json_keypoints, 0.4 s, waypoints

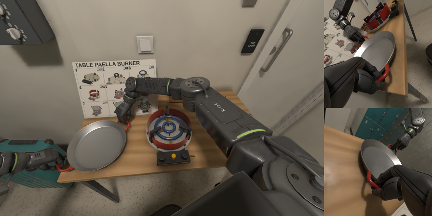R 572 -45 39, 0 1 -100, -33 94 1, 0, tips 13 37 104, 20 45 105, 4 42 105, -8 34 51, -17 33 46. L 465 254 39, 0 1 -100, -33 94 1, 0, tips 13 -35 104, 19 -43 105, 6 -40 105, -8 -34 51, -18 -33 47. Base. Head -26 46. Camera 128 -34 558, 63 -30 -72, -44 -90 0
{"right": {"points": [571.1, -45.9, 159.4, 574.9, -54.3, 39.4, 568.2, -35.5, 39.5], "thumb": [12.8, 37.1, 103.9], "index": [20.1, 44.6, 104.9], "middle": [4.4, 41.6, 104.7], "ring": [-8.3, 33.8, 51.2], "little": [-17.3, 33.0, 46.3]}, "left": {"points": [465.0, 252.8, 159.5, 461.7, 263.0, 39.6, 468.3, 244.2, 39.4], "thumb": [13.2, -34.9, 103.9], "index": [19.4, -42.9, 104.9], "middle": [5.7, -40.0, 104.6], "ring": [-8.4, -34.1, 51.4], "little": [-17.8, -33.1, 46.6]}, "base": [0.0, 0.0, 0.000], "head": [-0.450, 0.798]}

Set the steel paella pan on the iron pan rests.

{"right": {"points": [566.5, -53.6, 189.4, 569.9, -62.2, 69.3, 563.6, -43.3, 69.5], "thumb": [14.5, 49.9, 98.5], "index": [18.7, 38.7, 102.7], "middle": [4.3, 35.3, 101.4], "ring": [-8.2, 34.7, 48.0], "little": [-17.6, 33.2, 43.6]}, "left": {"points": [465.7, 247.1, 189.6, 462.5, 257.2, 69.7, 468.8, 238.3, 69.5], "thumb": [14.1, -47.9, 98.5], "index": [18.0, -36.9, 102.5], "middle": [4.3, -34.6, 101.4], "ring": [-8.3, -34.0, 48.4], "little": [-17.9, -34.1, 44.2]}, "base": [0.1, 0.1, 0.000], "head": [-0.449, 0.798]}
